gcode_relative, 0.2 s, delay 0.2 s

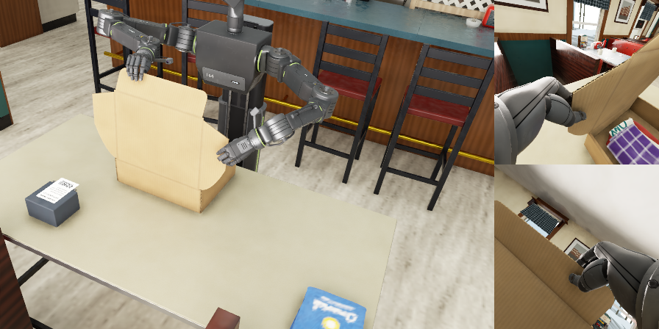R 562 -89 425, 75 29 -59, 55 21 81, 0, tips 13 35 102, 18 48 106, 3 43 105, -11 39 102, -23 41 91. L 611 235 277, -18 -68 -71, -96 26 0, 0, tips 13 -30 105, 18 -42 105, 3 -42 103, -10 -39 102, -24 -40 92. Base. Camera 1625 702 1031, -77 -28 -58, -41 91 9

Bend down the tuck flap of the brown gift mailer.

T1 G91 G1 X-1.0 Y-0.5 Z-1.7 A0.2 B-1.1 C1.0 S0.0
T2 M100 (thumb) -0.6 -1.7 -0.2
